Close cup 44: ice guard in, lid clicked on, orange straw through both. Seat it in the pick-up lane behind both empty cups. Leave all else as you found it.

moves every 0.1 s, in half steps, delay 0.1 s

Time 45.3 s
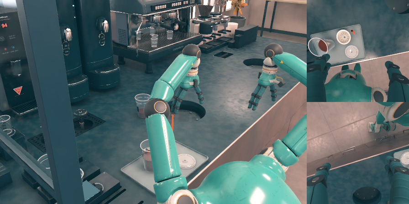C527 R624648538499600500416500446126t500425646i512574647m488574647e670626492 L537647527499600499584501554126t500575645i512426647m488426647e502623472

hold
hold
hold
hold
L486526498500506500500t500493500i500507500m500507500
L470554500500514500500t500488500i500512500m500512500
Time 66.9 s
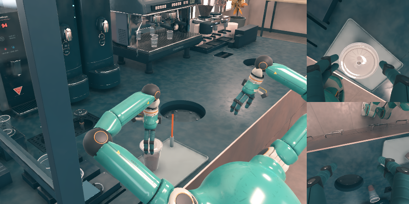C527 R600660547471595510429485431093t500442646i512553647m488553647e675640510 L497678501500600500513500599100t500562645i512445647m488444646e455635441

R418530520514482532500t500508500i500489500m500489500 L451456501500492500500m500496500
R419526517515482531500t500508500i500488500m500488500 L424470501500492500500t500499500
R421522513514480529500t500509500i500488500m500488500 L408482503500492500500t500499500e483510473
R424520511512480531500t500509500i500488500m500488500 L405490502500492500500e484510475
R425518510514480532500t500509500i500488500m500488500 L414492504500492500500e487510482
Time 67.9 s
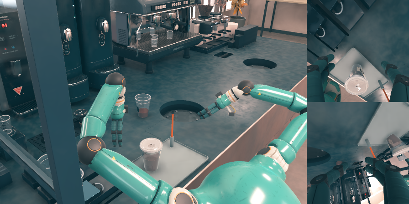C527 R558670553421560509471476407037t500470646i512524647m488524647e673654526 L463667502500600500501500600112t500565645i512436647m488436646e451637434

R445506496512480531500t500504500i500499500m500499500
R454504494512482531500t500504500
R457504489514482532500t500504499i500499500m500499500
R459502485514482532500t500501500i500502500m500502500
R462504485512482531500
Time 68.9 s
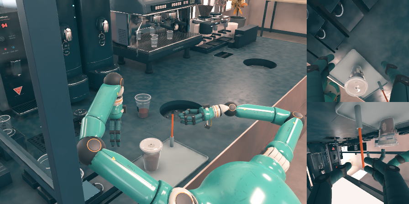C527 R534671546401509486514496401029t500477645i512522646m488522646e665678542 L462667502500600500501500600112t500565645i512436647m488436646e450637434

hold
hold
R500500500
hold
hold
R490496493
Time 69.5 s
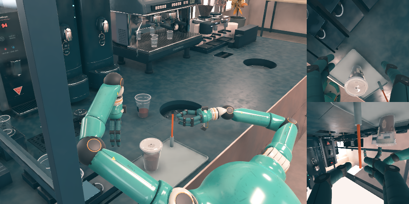C527 R532671544402502481519500402029t500477645i512522646m488522646e662686544 L462667502500600500501500600112t500565645i512436647m488436646e450637434

R481490487
R475488483
R475492486t500504500i500496500m500496500
R476496490t500502500i500498500m500498500
R481500494t500505499i500496499m500496499
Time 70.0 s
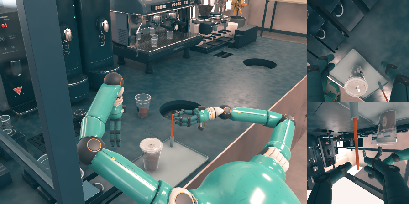C527 R527669541402502482518500402027t500477645i512522646m488522646e658681547 L462667502500600500501500600112t500565645i512436647m488436646e450637434

R489500498t500501500i500499500m500499500
Rt500503499i500498499m500498499
Rt500500501i500499501m500499501
Rt500502500i500499500m500499500
Rt500501501i500499501m500499501
Rt500504500i500496500m500496500
Rt500504500i500496500m500496500
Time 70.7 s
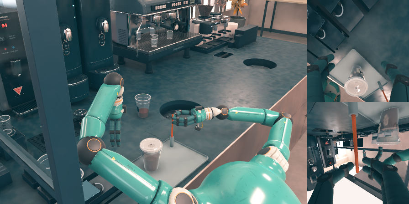C527 R524669540402502482518500402020t500482645i512518646m488518646e656680548 L462667502500600500501500600112t500565645i512436647m488436646e450637434

Rt500505500i500495500m500495500
Rt500504500i500495500m500495500
Rt500504500i500495500m500495500
Rt500505500i500495500m500495500
Rt500502500i500495500m500495500
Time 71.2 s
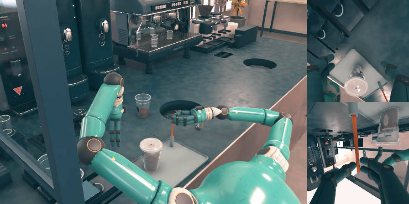C527 R524669540402502482518500402007t500488645i512512647m488512647e656680548 L462667502500600500501500600112t500565645i512436647m488436646e450637434

Ri500499499m500499499
Rt500505498i500497498m500497498
Rt500506497i500497498m500496498
Rt500507497i500496498
hold
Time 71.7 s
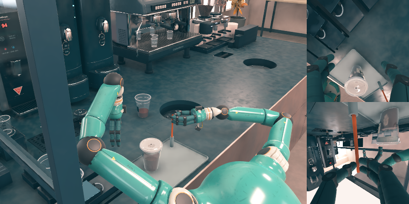C527 R524669540402502482518500402004t500489646i512510646m488510647e656680548 L462667502500600500501500600112t500565645i512436647m488436646e450637434

Rt500505498m500495498
hold
hold
R500478500
R500452500
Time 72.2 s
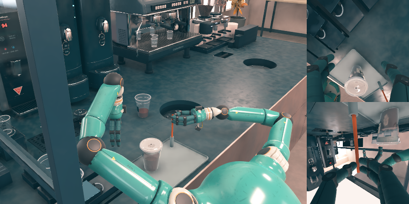C527 R524669540402502482518500402004t500489645i512510646m488510647e656680548 L462667502500600500501500600112t500565645i512436647m488436646e450637434

R498430501500498500500
R498416501500496500500
R494406495500492500500
R485408483500486500500
R471426460498484501500
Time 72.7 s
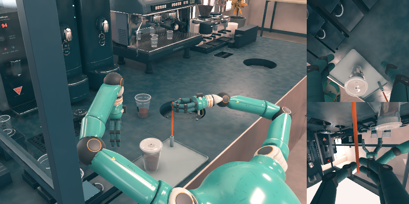C527 R524650540402503478522500402004t500489645i512510646m488510647e652672549 L462667502500600500501500600112t500565645i512436647m488436646e450637434

R455448439498484501500
R447460424501486502500
R445470421501486502500
R445480418500486500500
R444488420500486500500
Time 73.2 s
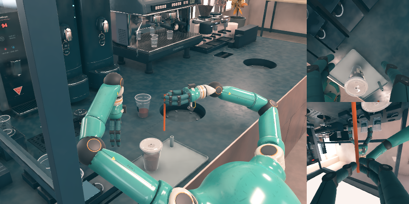C527 R513635523407502464536500407004t500489645i512510646m488510647e635665555 L462667502500600500501500600112t500565645i512436647m488436646e450637434

R450496428500486500500
R457500437498488501500
R467502452498492501500
R477502465500494500500
R489502481
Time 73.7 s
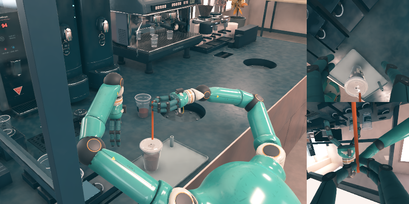C527 R500634505411502454546500411004t500489645i512510646m488510647e619658556 L462667502500600500501500600112t500565645i512436647m488436646e450637434

hold
hold
hold
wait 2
R503502500
R503506500
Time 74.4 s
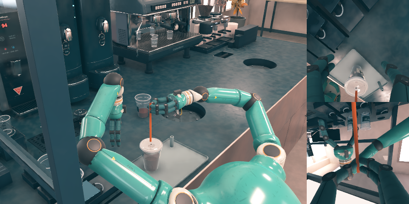C527 R499634502412502453547500412004t500489645i512510646m488510647e617658555 L462667502500600500501500600112t500565645i512436647m488436646e450637434

R503508500
R502508499
R500508500
R500508500
R500508500
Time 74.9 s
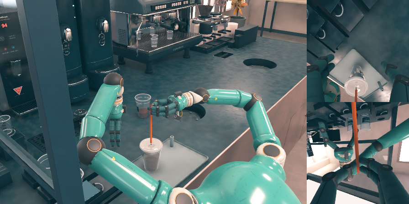C527 R499636502412502453547500412004t500489645i512510646m488510647e618658556 L462667502500600500501500600112t500565645i512436647m488436646e450637434

R500506500
R500506500
hold
R500504500
R500506500
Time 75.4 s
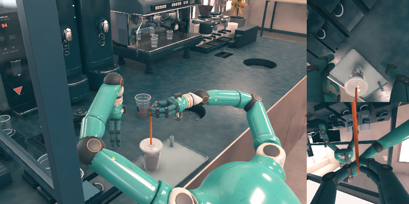C527 R499638502412502453547500412004t500489645i512510646m488510647e618659556 L462667502500600500501500600112t500565645i512436647m488436646e450637434

R500508500
R500510500
R500512500
R500512500
R500512500
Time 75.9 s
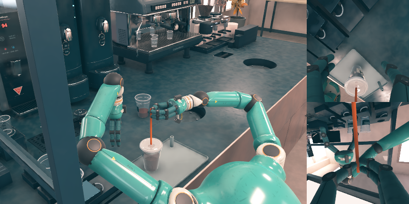C527 R499640502412502453547500412004t500489645i512510646m488510647e618660556 L462667502500600500501500600112t500565645i512436647m488436646e450637434

R500512500
R500510500
R500510500
R500510500
R500510500
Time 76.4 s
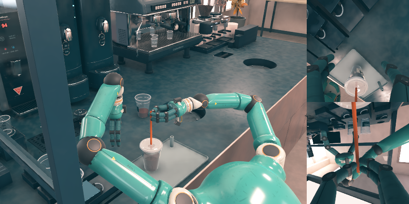C527 R499643502412502453547500412004t500489645i512510646m488510647e619661556 L462667502500600500501500600112t500565645i512436647m488436646e450637434

R500510500
R500510500
hold
hold
hold
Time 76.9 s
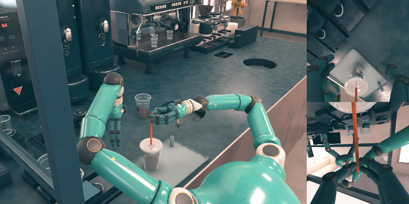C527 R499645502412502453547500412004t500489645i512510646m488510647e619662556 L462667502500600500501500600112t500565645i512436647m488436646e450637434

R502520499
R502542499
R500556500
R499562498
R500564497
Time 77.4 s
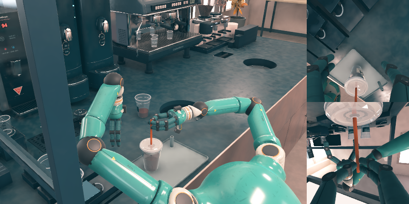C527 R499655502412502453547500412004t500489645i512510646m488510647e620664557 L462667502500600500501500600112t500565645i512436647m488436646e450637434

R502558499
R502546499t500506497i500497499
R500532500t500505498i500498500m500496499
R499516498t500501500i500499500m500499500
R500506497t500499500i500501500m500501500
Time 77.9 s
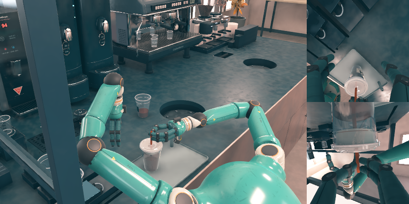C527 R499667502412502453547500412004t500489645i512511647m488511647e620669558 L462667502500600500501500600112t500565645i512436647m488436646e450637434

Rt500498500i500502500m500502500
Rt500497500i500504500m500503500
Rt500496500i500505500m500504500
Rt500494500i500505500m500505500
Ri500504500
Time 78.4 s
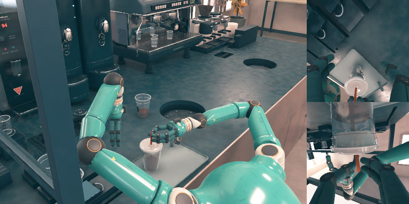C527 R499667502412502453547500412012t500485646i512515647m488515647e620668558 L462667502500600500501500600112t500565645i512436647m488436646e450637434

hold
hold
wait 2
R523494515 L514502499501504509500
R549486533 L529502499504510519500
R568482552 L543502501506514525500
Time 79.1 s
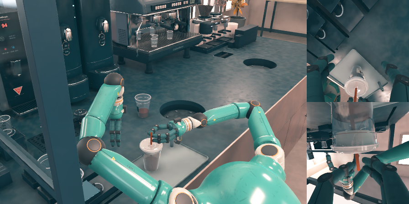C527 R501667503412502453547500412019t500481646i512518647m488518647e622671558 L463667502498600500502500600112t500565645i512436647m488436646e451637434

R571480560 L549504499508514529500
R566480570 L548506497507516530500
R561480577 L548506497507516530500
R561480580 L549506499507516530500e521476509
R559480581 L550506498508516531500
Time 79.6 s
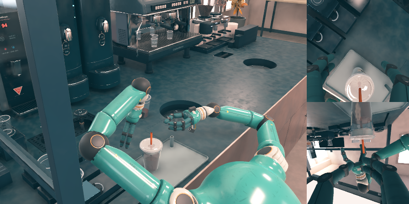C527 R519662520412502453547500412019t500481646i512518647m488518647e639689555 L475668502472596509517496599112t500565645i512436647m488436646e454633435

R559480581 L549506496508516531500
R559480581 L548506497507516530500
R559482581 L548508497507516530500
R559482581 L549508499507516530500
R555482576 L546506499506514528500
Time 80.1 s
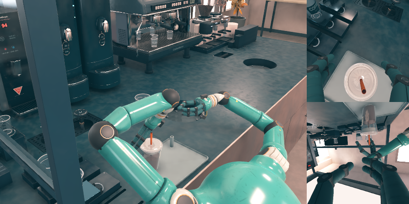C527 R535656542412502453547500412019t500481646i512518647m488518647e649694551 L487669501448583521533496594112t500565645i512436647m488436646e461627440

R549484568 L540506498506514525500
R539486553 L530506498505512521500
R528490539 L522504499503508515500
R515494521 L512502499
hold
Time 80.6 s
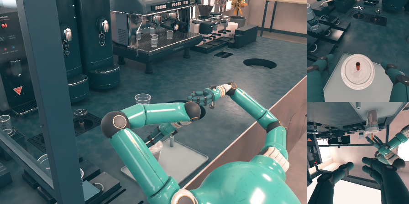C527 R547653557412502453547500412019t500481646i512518647m488518647e651693550 L496670501435569532544500590112t500565645i512436647m488436646e470622447

L500500500500500500500
hold
hold
L502518499503500508500e509494506
L502538496508500514500
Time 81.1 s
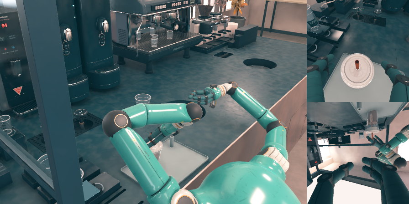C527 R548652559412502453547500412019t500481646i512518647m488518647e651692550 L497670501434568532544500590112t500565645i512436647m488436646e470622447

L505550496510500517500
L503554498510500520500
L502556499510500520500
L500552500509500519500
L500544500507500512500
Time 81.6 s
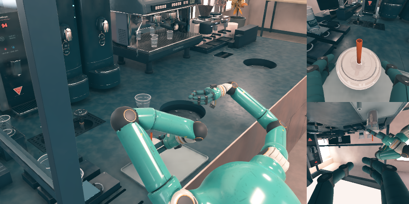C527 R548652559412502453547500412019t500481646i512518647m488518647e651692550 L498683501424554538545500590112t500565645i512436647m488436646e476623456

L500532500
L500516500
hold
hold
Lt500496500i500504500m500505500
L500500500t500488500i500512500m500513500
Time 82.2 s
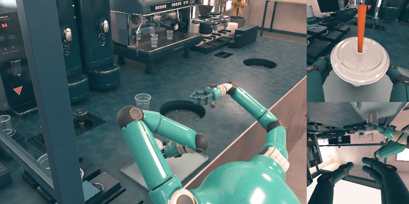C527 R548652559412502453547500412019t500481646i512518647m488518647e651692550 L498690501422548539545500589112t500565645i512436647m488436646e480626463

Li500512500m500513500
Lt500491500i500512500m500513500
Lt500495500i500512500m500513500
Lt500496500i500512500m500513500
Lt500494500i500512500m500513500
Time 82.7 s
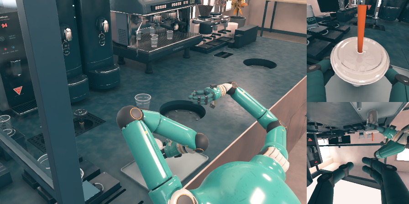C527 R548652559412502453547500412019t500481646i512518647m488518647e651692550 L498690501422548539545500590080t500552645i512454647m488456646e480626463

Lt500492500i500511500m500500501
Lt500500501i500501500m500501500
Lt500496501i500503500m500504500
Lt500491500i500507499m500509499
Lt500490500i500508499
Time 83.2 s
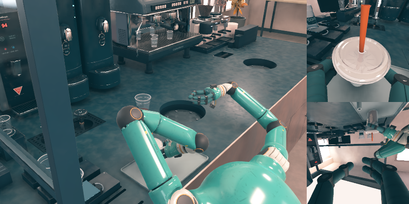C527 R548652559412502453547500412019t500481646i512518647m488518647e651692550 L498690501422548539545500590075t500550646i512458647m488459647e480626462

Lt500488499i500511499m500511499
Lt500488499i500511499m500512499
hold
hold
L491480501e494488482
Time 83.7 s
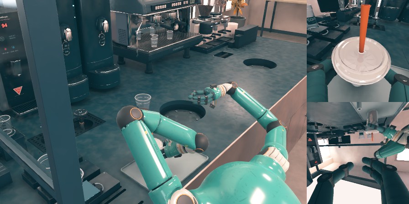C527 R548652559412502453547500412019t500481646i512518647m488518647e651692550 L498690501422548539545500590071t500548645i512460647m488461647e480626463

Re496506501 L480460503500498500500e481482464
L454454504500490500500e465490456
L430460506500480500500e457502457
L410472509501470502500e453512463
L398484510501466502500e455518469
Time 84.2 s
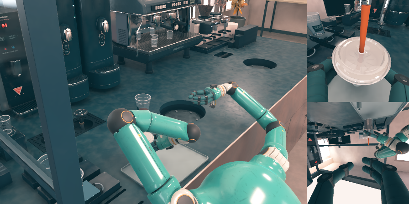C527 R548652559412502453547500412019t500481646i512518647m488518647e651693550 L486681502418548530535500594071t500549645i512460647m488462647e473624454

L394492511500466500500e458522473
L394492511500466500500e465520479
L394492511501466502500
L394490511501466502500
L392490512500464500500
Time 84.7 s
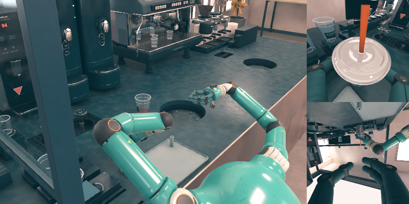C527 R548652559412502453547500412019t500481646i512518647m488518647e651693550 L457678504412548502503500600071t500549645i512460647m488462647e462629447

L392492512500466500500
L392492512501466502500
L395490512501466502500
L394490511501466502500e503518528
L394492508501466502500
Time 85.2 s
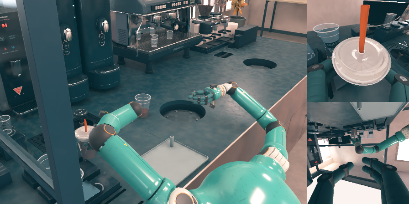C527 R548652559412502453547500412019t500481646i512518647m488518647e651693550 L427676505417548473469501595071t500549645i512460647m488462647e458636449

L394492501501466502500
L396492489501464502500
L401494473501464502500
L409496460501466502500
L420496452500470503500
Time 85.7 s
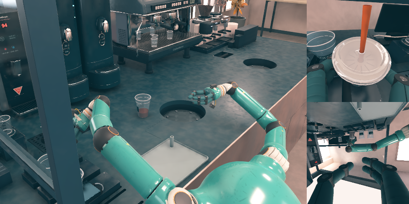C527 R548652559412502453547500412019t500481646i512518647m488518647e651693550 L400675500431548446439500579071t500549645i512460647m488462647e459644458

L435498448498474501500
L454498457500480500500
L469498471501486502500
L485498486
L496500495
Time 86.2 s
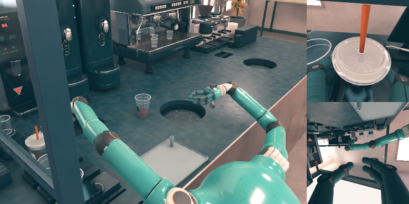C527 R548652559412502453547500412019t500481646i512518647m488518647e651693550 L386674489443548434424500565071t500549645i512460647m488462647e458653464

hold
hold
hold
L490502493
L482506486
